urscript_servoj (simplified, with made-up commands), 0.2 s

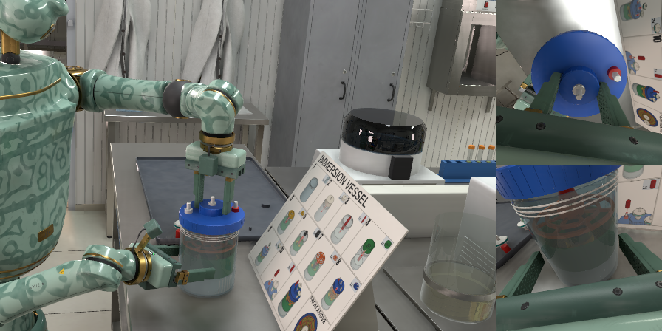R joints 22 19 -19 107 -124 58 -59, 528 -55 944, 49 84 -23, 86 -51 0, 105. L joints 102 0 -78 59 -139 128 99, 552 -15 1060, 1 1 -100, 100 -8 0, 51. Torso joints 309. Base. Camera 899 -1082 1522, -24 92 -31, 96 28 9
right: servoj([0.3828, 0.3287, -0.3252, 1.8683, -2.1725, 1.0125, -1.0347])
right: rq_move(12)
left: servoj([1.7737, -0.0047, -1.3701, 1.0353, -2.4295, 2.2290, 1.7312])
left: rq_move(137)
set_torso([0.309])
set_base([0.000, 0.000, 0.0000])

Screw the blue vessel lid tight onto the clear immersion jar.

right: servoj([0.3832, 0.3288, -0.3249, 1.8666, -2.1706, 1.0125, -1.0364])
left: servoj([1.7501, 0.0002, -1.3697, 1.0474, -2.4362, 2.2092, 1.7450])
left: rq_move(160)
set_base([0.000, 0.000, -0.0001])
